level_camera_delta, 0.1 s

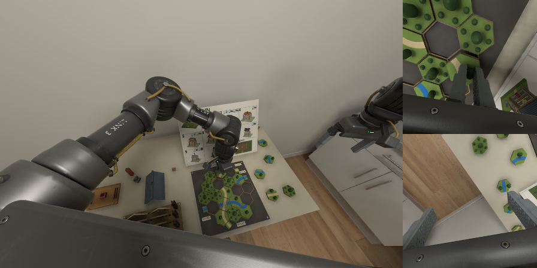R 484 395 272, 0 100 0, -99 0 16, 110. L 90 623 291, 0 100 0, -36 0 93, 12. Base. Head 9 50. Camera 674, 0 77 64, 100 0 0

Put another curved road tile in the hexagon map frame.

R500500500 L499511499500500500489 B500500500 E499500
